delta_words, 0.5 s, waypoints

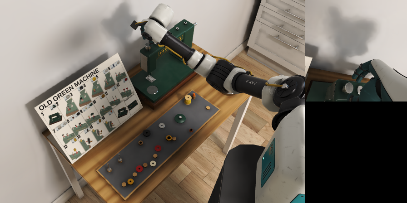R -15 911 1028, 0 100 0, -37 0 93, 35, tips 14 22 124, 24 72 125, 7 72 126, -10 40 62, -21 40 57. Base. Camera 1222, 0 80 61, 100 0 0

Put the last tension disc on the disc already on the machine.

R left 1 up 2 away 1 tipaway 0t500499500i500499500m500500500r500500504l500500503 B500500500
